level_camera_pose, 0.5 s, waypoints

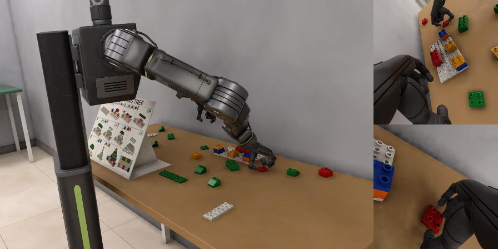R 233 501 1203, 1 100 0, 98 0 18, 28, tips 13 11 91, 13 67 92, 6 37 62, -8 34 55, -18 33 50. L 56 395 1515, 1 100 0, -75 0 66, 28, tips 13 -11 90, 13 -67 92, 5 -37 63, -8 -34 55, -18 -33 50. Base. Camera 506, -2 25 97, 100 8 0
R558625551501600500598500518028t500500500i500500500m500500500r500500500l500500500 L514599629501600500425500566028t500500500i500500500m500500500r500500500l500500500 B500500500

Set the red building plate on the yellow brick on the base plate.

R558627551501600500598499518029t499500501 L514599629500600500425500566029t499500501m500500499r500501499
